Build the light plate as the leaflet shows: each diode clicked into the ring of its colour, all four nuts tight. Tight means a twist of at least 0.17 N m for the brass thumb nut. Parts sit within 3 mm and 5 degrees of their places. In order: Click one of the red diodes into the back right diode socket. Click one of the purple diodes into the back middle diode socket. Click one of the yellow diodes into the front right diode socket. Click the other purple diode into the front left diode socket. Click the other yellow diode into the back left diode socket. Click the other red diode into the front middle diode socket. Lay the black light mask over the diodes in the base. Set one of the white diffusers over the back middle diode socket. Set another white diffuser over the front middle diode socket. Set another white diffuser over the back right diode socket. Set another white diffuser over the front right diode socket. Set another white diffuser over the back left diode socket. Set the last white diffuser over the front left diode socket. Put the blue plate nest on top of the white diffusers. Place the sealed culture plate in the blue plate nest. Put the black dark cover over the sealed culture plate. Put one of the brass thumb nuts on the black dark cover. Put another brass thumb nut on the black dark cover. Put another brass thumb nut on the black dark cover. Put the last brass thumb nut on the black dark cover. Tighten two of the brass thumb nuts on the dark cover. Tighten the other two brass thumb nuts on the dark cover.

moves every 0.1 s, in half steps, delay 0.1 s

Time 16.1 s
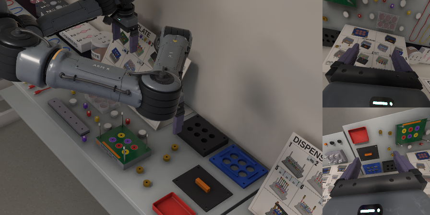C540 R516769558500600500436500577094e508686488 L479773668500600500436500577094e400738629

hold
R500494500 L500494500
R500480500e500482500 L500480500e500482500
R500464500e500464500 L502464500e500464500
R500454500e500456500 L502454500e500456500
R500452500e500456500 L500452500e502458500
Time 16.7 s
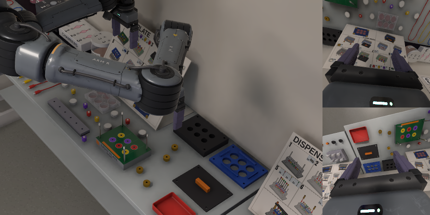C540 R516764558500600500436500577094e508681488 L479768668500600500436500577094e400734629

R500458500e500458500 L498456500e502460500
R500466500e500464500 L500466500e500462500
R500482500e500474500 L500482500e498470500
hold
hold
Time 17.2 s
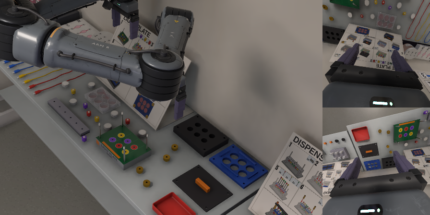C540 R516754558500600500436500577094e508671488 L479758668500600500436500577094e400724629

hold
hold
R495500497500500500460
R471512488500498500460e497492486
R442530478500494500460e496486482
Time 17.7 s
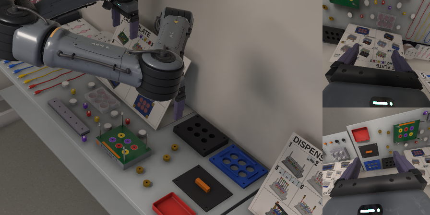C540 R516754558500600500436500577094e508671488 L479758668500600500436500577094e400723629

R418546470500492500500e497484484
R407556465500492500500e495500485
R404564463500492500460e494518483
R407570465500492502463e494532489
R411576466500492502500e492542493
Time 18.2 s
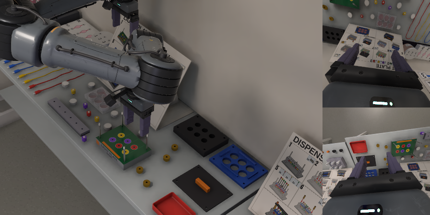C540 R492770548500600500430501572051e507671484 L479758668500600500436500577094e400723629

R413582467500494500500e491552498
R418586470500494500500
R424590471500494500500
R431594472502494500500
R431594474502494502500
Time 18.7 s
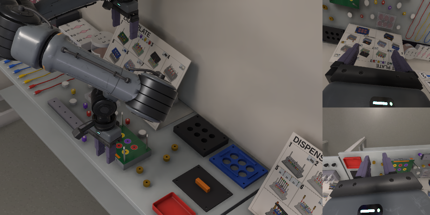C540 R469793540500600499426501567036e504685485 L479758668500600500436500577094e400723629

R442580476500494500500
R455562483e488538513
R476534491
R493510497
hold
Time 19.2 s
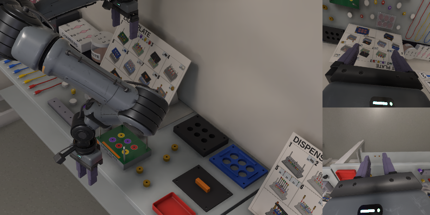C540 R457810535500600500424501565036e500697487 L479758668500600500436500577094e400723629

hold
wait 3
L496506499
L489516496
L482530494498502498500
L476540491
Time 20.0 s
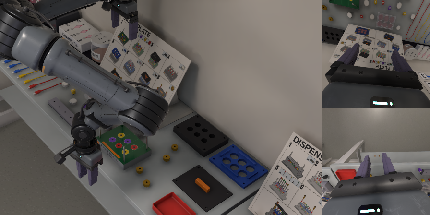C540 R458810535500600500424500565036e500697487 L478759668500600500436500577094e399724628

L467548489498500498500
L458558484498500498500
L449566482496502499500
L440572478
L431574476498502498500
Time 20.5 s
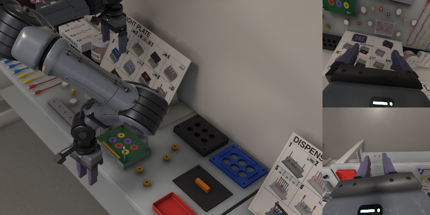C540 R458810535500600500424500565036e500697487 L468774664502600497437503578094e389733622

L422576472497502497500
L416574469498502498500
L409572464500502498500
L402568464500504498500
L396562461
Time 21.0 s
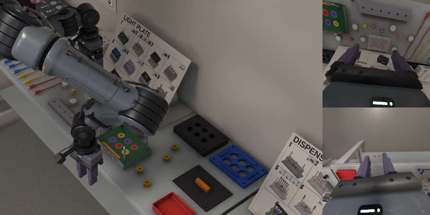C540 R458810535500600500424500565036e500697487 L449792657503600495439506579094e368744610

L395554459500504502500
L393546459502504502500
L393536459502504502500
L397528459502504502500
L402522462502506502500
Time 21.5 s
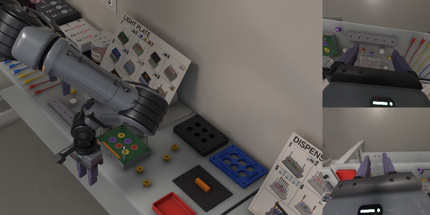C540 R458810535500600500424500565036e500697487 L417808645503600496442505581094e342746594

L406514463502506502500
L415506465502506502500
L423502467502506502500
L433498473503504503500
L442496478501504504500
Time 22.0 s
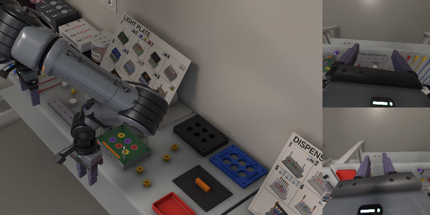C540 R458810535500600500424500565036e500697487 L392812635502600499446502584094e321739581

L453494481500504502500
L464496483502504500500
L473496487
L484496493500502502500
hold
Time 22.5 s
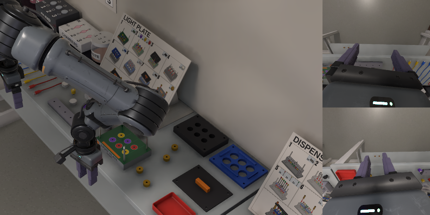C540 R458810535500600500424500565036e500697487 L380810630501600500449500586094e311733575

hold
hold
hold
B504498500
B514495500
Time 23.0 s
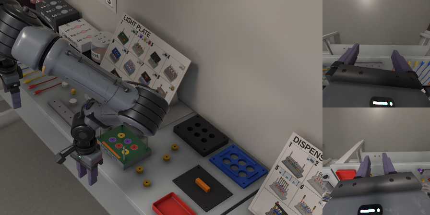C540 R458810535500600500424500565036e500697487 L379810629500600500450500586094e310733576

B526491500
B537486500
B546482499
B553480499
B557479499
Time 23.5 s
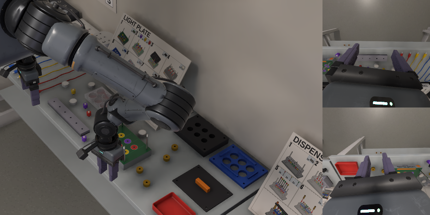C540 R476810541500600500424501565036e516697492 L398810636500600500450500587094e326733581

B558479500
B556479500
B551481499
B544483499
B535487500
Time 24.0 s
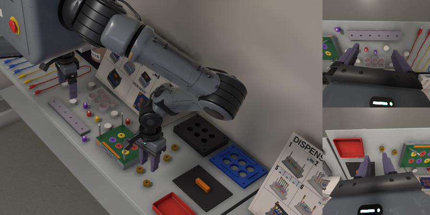C540 R507810552501600500424501565036e547697503 L429810647500600500450500587094e357733592

B524491500
B512496500
hold
hold
hold
